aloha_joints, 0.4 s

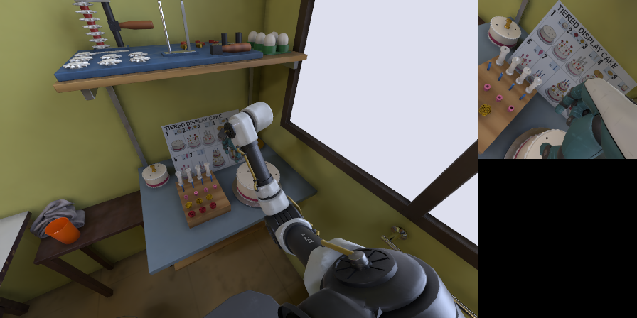R joints 34 19 112 24 -108 4, 521 -303 274, 0 0 -100, 100 10 0, 30, tips 15 15 124, 15 78 125, 6 44 75, -10 40 67, -22 39 59. Torso joints 436. Base. Head -32 40. Camera 67 -52 698, 65 -40 -65, -53 -85 0
[0.599, 0.338, 1.957, 0.417, -1.877, 0.072, 0.32, 0.015, 0.015, 0.124, 0.015, 0.078, 0.125, 0.006, 0.044, 0.075, -0.010, 0.040, 0.067, -0.022, 0.039, 0.059, 0.436, 0.000, 0.000, 0.000, -0.558, 0.700]

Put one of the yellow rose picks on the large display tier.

[0.593, 0.168, 1.846, 0.401, -1.805, -0.197, 0.32, 0.015, 0.015, 0.124, 0.016, 0.079, 0.125, 0.006, 0.044, 0.075, -0.010, 0.040, 0.067, -0.022, 0.039, 0.059, 0.436, 0.000, 0.000, 0.000, -0.558, 0.701]
